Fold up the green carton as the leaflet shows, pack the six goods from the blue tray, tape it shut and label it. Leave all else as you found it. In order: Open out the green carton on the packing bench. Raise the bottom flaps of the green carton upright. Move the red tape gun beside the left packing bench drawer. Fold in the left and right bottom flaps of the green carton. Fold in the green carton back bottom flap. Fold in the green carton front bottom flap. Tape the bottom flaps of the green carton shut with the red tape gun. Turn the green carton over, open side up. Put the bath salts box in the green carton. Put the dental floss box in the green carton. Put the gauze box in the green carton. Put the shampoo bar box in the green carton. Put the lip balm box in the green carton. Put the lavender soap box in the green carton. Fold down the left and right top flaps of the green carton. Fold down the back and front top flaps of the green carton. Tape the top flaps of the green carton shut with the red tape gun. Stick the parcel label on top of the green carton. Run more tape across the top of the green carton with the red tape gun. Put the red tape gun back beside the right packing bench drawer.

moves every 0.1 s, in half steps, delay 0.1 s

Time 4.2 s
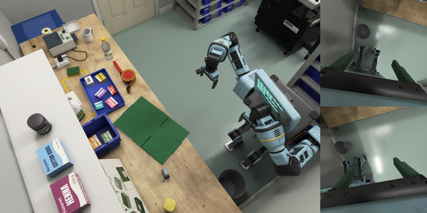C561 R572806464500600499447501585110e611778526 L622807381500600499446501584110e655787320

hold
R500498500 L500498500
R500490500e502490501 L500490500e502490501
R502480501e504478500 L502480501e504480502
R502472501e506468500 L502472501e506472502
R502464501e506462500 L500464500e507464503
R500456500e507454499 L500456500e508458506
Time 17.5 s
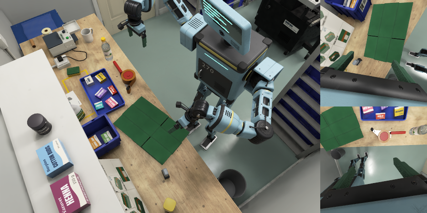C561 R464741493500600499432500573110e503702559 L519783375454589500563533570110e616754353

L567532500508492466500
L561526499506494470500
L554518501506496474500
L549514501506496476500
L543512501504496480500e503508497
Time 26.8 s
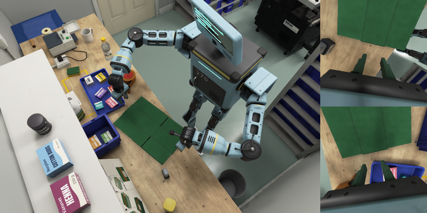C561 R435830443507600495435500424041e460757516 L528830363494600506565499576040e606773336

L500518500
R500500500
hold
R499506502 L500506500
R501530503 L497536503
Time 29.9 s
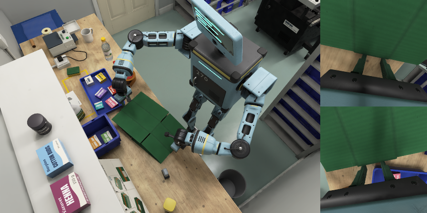C561 R438832441505600496434500425041e460759515 L522849368495600504566500575040e598783341

R522424483493500491500e502472505 L451494545514500514500
R532434474488500486500e501482507 L448494546520500524500
R535446469484500482500e501490507 L452492543523500529500
R540464467481500477500 L461496536526498530500
R543468464480500476500 L464492528526498530500
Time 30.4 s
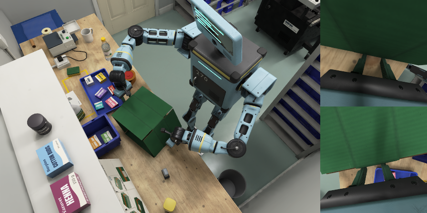C561 R444814436516598486434500425041e461752516 L511848379480596518566500575040e594787344

R553486457480500476500 L476496520525500528500
R560498449480500476500 L486496512523500527500
R564510444484500480500e498516480 L493496506522500526500
R564522444490500487500e499512471 L497496501520500524500
R564532446e499514465 L498498499519498523500
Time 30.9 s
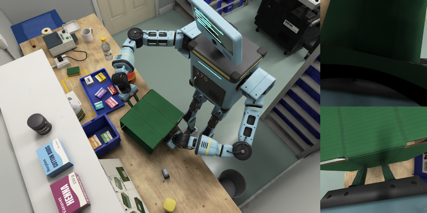C561 R459812423534589471434500425041e460756515 L506847382457582538566500575040e604794344

R561534447497498497500e499514461 L497500503515498517500
R537524468 L498502504508500508500
R514508488
R503500497 L496498505
hold
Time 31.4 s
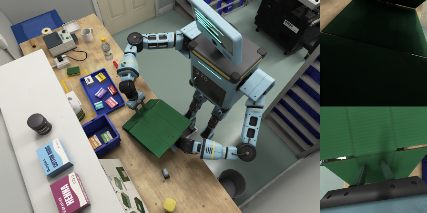C561 R469817415536588470435500424041e460758508 L506846382448572545565500576040e611799344

hold
R467490527 L501504503495500496500
R433478557 L502504501493502491500
R416472571 L502502501491502490500
R418478572e503492545 L503500499491500490500
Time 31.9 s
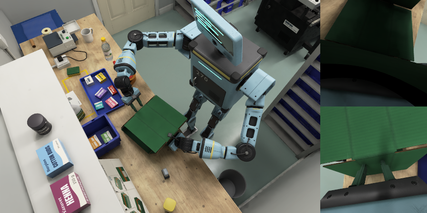C561 R460814422536588469434500425041e460758513 L506846382450575543566500575040e609798344

R421494569e504496538 L506498496491500490500
R422512567e504506532 L507488494491500490500
R426522564e503510523 L509474499492500488500
R430516560 L509452504492500488500e484460487
R446506547 L512428514490500487500
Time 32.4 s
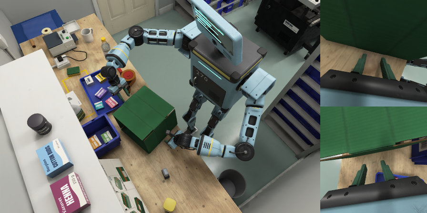C561 R439815441536588469434500424041e461759522 L507842382458583537566500576040e606793342

R460496533 L514408519488500486500
R472484525 L515400526486500492500
R487474521501502503505 L518404536484500498505
R517450507501506503500 L522422552478500510500
R546426493503508503505 L524438566474498526505
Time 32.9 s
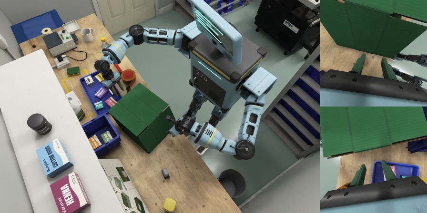C561 R431811449535589469433500425046e461758525 L512817389462589524565507576045e601779339

R560416486503508503500e507462525 L528448572471498533500
R563414483503508503504e508462518 L526450574470500535504
R563416483504508502500e506466511 L520452576469500537500
R563422483504508502500e506468507 L513458577468498534500
R570432482e505474504 L487474577464496530500
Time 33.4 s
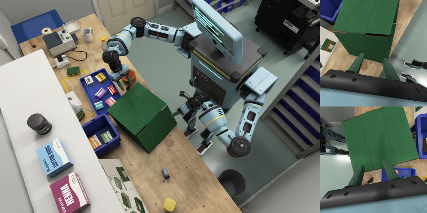C561 R447788445530590469428500431055e463749531 L518803409435576500555548569054e593773341

R578444478500502500500e504476500 L458490576458494528500
R578462478 L437508573457492525500
R578468480500500500505 L426514569457492521505
R576474480 L423520565456492518500e404488622
R571476480500500500497 L429518561458492517500e425486618
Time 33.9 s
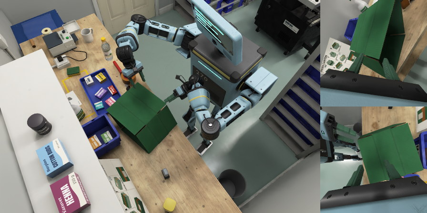C561 R468775439528591469426500432060e464743531 L504803429420552470536582546059e562771365

R544486488 L458510539474494511497
L486502514
hold
R501500498
hold
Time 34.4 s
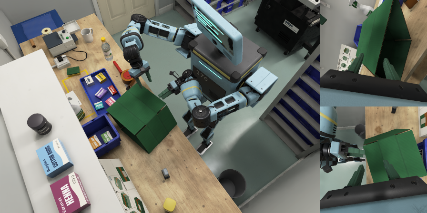C561 R476772437528591469426500433057e464741529 L497805436418540460528590533056e551769382

hold
hold
hold
L477512493500502500500
L455522488
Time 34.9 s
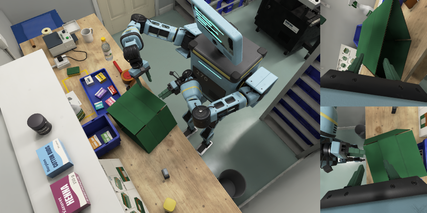C561 R476772437528591469426500432057e464741529 L496805436418541460529590533056e551769382

L450526486500502500500
L452524486
L452524486500502500500
L453520489500504500481
L471506492
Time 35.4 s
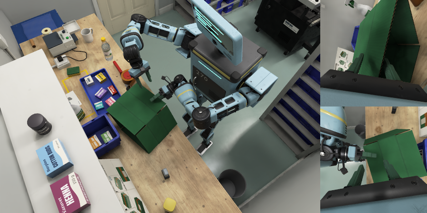C561 R476772437528591469426500433057e464741529 L482812432417541461529590532055e552771382

L489490495502502501471
L497480497502500501500e498482495
L497480497501500498490
L497480497501500498490
L497480497500500500492
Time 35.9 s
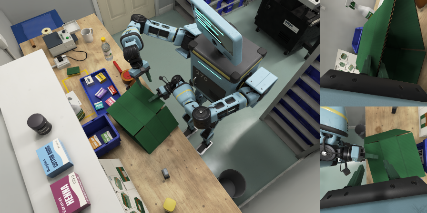C561 R476772437528591469426500432057e464741529 L479808431417541462530590532011e552769381

L499490497501500498494
L501492498
L503460493
L504420484505500498500
L506404474509502495500
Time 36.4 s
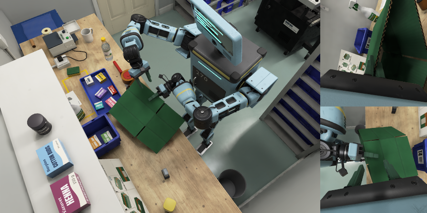C561 R476772437528591469426500432057e464741529 L479800429417541463530590532003e552766379

L505406467509502493500e523446460
L502412460509502493500e528448460
L500416452512502492500e534456456
L499424439514504488500
L499434430515504485500
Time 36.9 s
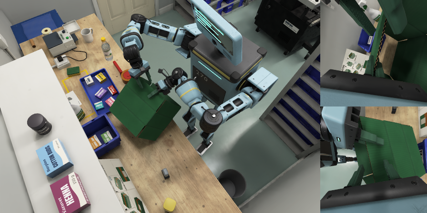C561 R476772437528591468426500432057e464741529 L480776419420551469538584539003e559752368

L498444417517502485500
R498506504 L496454410520502484500
L490468416525500482495
L485482427531498478494
L481494436532496474494
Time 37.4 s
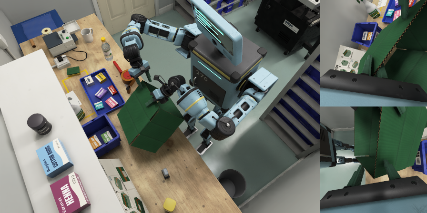C561 R476771436528590466426497433058e464741529 L479766399432572485558565549013e570748356

L476502442532494474493
L472514452533492473493
L471528455533492473492
L468546463535490473500
L467564469533486473500
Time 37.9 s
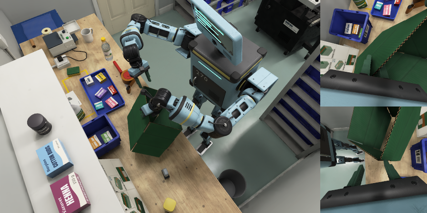C561 R475772437527590467426498433057e464741530 L474771386456590508574530561015e567750359

L471576475526490474500
L479574483522496474500
L486566488517498481500
L493556495508498490495
L499540497
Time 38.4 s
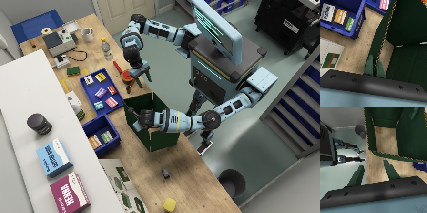C561 R476772437528591469426500433057e464741529 L468789381475593527574500568005e557756370

L501520498498500499500
L501516498
hold
hold
hold
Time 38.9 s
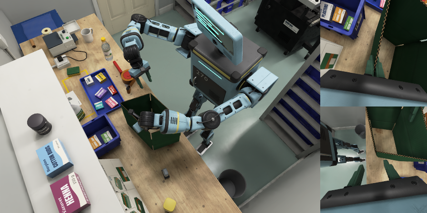C561 R476773437528591469426500432057e464741529 L468791381475593527574500568003e557757371

hold
R522504468
R546512437e493484443
R556516424e495480429
R552516426e498484428
R546526437e498494436
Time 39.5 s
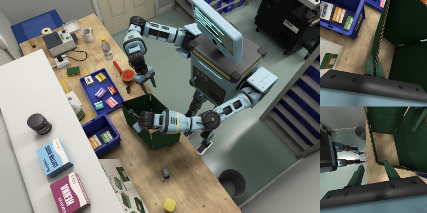C561 R486775424528591469426500432057e463738515 L468791381475593527574500568003e557758371

R539538447e499504445
R529548462e498512462
R522554472e498516473
R518560477e497520477
R515554480
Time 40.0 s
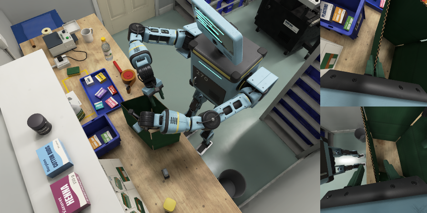C561 R495787412528591469426500432057e463741504 L468791381475593527574500568003e557757371

R509534489
hold
R498500499
R498500499500500500460
R498500499500500500460
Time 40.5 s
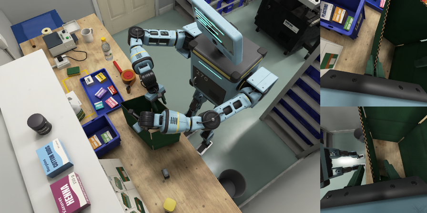C561 R497793410528591469426500432057e462743503 L468791381475593527574500568003e557757371

R498500499500500500460
R498500499500500500461
hold
hold
R497500503 L502512494
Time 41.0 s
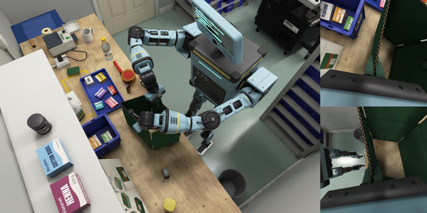C561 R497793410528591468426499432003e462743503 L468791381475593527574500568003e557757371

R485492520 L514500476
R470486540 L530488454
R456486549500502500500 L543484449499502497500e534494454
R444492550 L553490455e544500447
R435498542499506502500 L563500463502504496500e552512442
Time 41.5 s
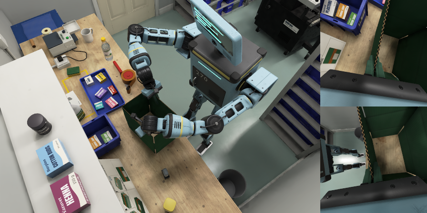C561 R492791418529590469427500432003e461744511 L473789373474593526573501568003e562757364

R427500530 L570500473e559518442
R422500515 L573502485502504496500e563522448
R431500504 L564502496e552518459
R493502497499504502500 L505504504e499500502
R548504494499510502500 L443506507502506496500
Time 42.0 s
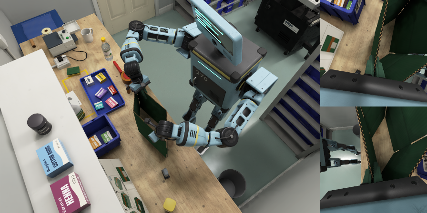C561 R475791425530591469427501431004e462746520 L490788367474593526573501568004e577762349

R570500484e503482488 L416502526501510498500
R568504472499506502500e500482468 L415506543
R551510467499506502500e499490465 L437512541501506498500
R533516473e499498471 L461518531
R516512483 L480514516498502499500
